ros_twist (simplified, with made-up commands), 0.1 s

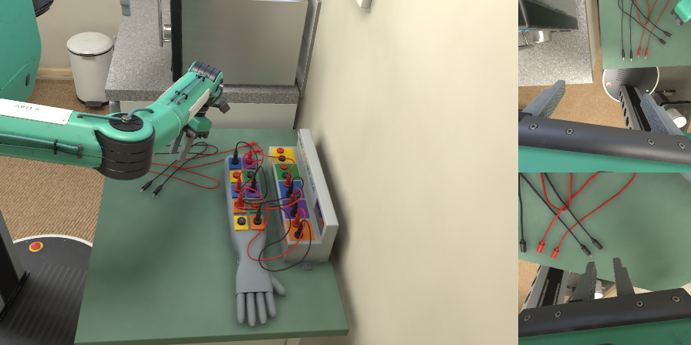R 485 105 123, -25 -30 -92, 78 -62 -1, 25. L 321 329 411, 0 0 -100, 0 -100 0, 110. Camera 731 -821 931, -2 74 -67, 99 12 10

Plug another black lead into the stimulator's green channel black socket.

right_twist: {linear: {x: -0.055, y: 0.027, z: -0.072}, angular: {x: -0.47, y: 0.31, z: 0.38}}
right_gripper: {position: 0.025}
left_twist: {linear: {x: 0.000, y: 0.000, z: 0.000}, angular: {x: 0.00, y: 0.00, z: 0.00}}
left_gripper: {position: 0.110}
